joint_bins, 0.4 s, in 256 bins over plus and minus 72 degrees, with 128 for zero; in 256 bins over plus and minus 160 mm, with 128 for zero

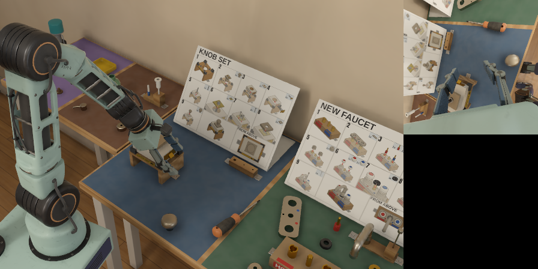R joints 12 2 6 143 -61 21 -53, 405 -123 979, 36 -34 -87, -92 -28 -27, 72. Torso joints 358. Base. Camera -475 -615 1963, 68 31 -66, 42 -91 1

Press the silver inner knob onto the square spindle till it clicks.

126 134 129 125 150 162 138 133 128 128 128 128
